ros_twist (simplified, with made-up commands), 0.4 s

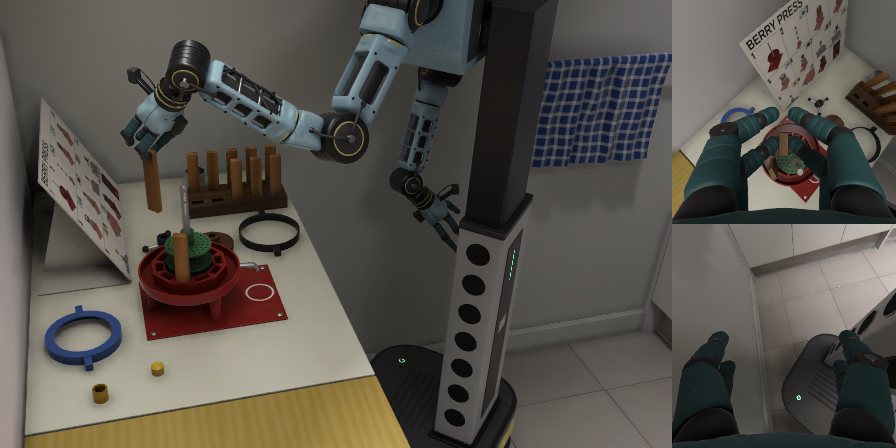R 44 -188 699, -51 -47 -72, -56 82 -13, 112, tips 19 -66 131, 19 66 131, -19 66 131, -19 -66 131. L 407 592 1177, 57 -5 -82, -4 -100 3, 8, tips 19 12 131, 19 -13 131, -19 -12 130, -19 11 130. Base. Camera -548 1636 1857, 40 -76 -52, -88 -48 3

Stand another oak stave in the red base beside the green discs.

right_twist: {linear: {x: -0.001, y: 0.000, z: 0.000}, angular: {x: 0.00, y: 0.00, z: 0.00}}
right_gripper: {position: 0.112}
right_thumb: {thumb_x: 0.000, thumb_y: 0.000, thumb_z: 0.000}
right_index: {index_x: 0.000, index_y: 0.000, index_z: 0.000}
right_middle: {middle_x: 0.000, middle_y: 0.000, middle_z: 0.000}
right_ring: {ring_x: 0.000, ring_y: 0.000, ring_z: 0.000}
left_twist: {linear: {x: -0.062, y: 0.046, z: -0.166}, angular: {x: -0.01, y: -0.01, z: -0.16}}
left_gripper: {position: 0.009}
left_thumb: {thumb_x: 0.000, thumb_y: 0.000, thumb_z: 0.000}
left_index: {index_x: 0.000, index_y: 0.000, index_z: 0.000}
left_middle: {middle_x: 0.000, middle_y: 0.000, middle_z: 0.000}
left_ring: {ring_x: 0.000, ring_y: 0.000, ring_z: 0.000}
cmd_vel: {linear: {x: 0.000, y: 0.000}, angular: {z: 0.000}}
